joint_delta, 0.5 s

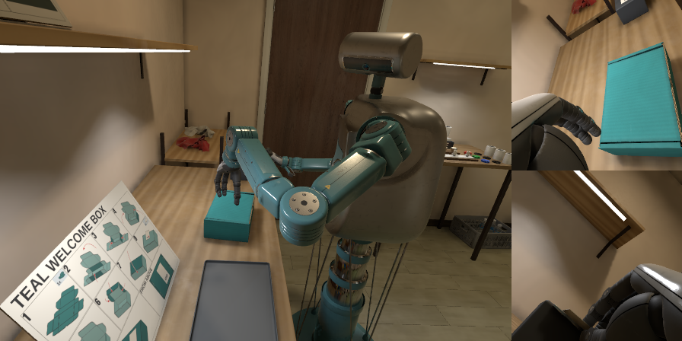R joints -10 29 15 82 -22 37 53, 472 -422 78, 86 19 -47, 46 10 88, 0, tips 15 42 123, 21 55 125, 4 56 126. L joints 57 50 -48 116 69 -81 8, 447 196 193, -10 10 -99, -69 71 14, 73, tips 15 -3 124, 21 -91 126, 4 -91 126. Torso joints 376. Base. Camera 245 977 611, 15 -92 -38, -98 -19 7

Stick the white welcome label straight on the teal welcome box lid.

R506455557521376513591500t501505498i500494498m500497498 L499501500501500500501501t500500500i500501500m500500500 B500500500
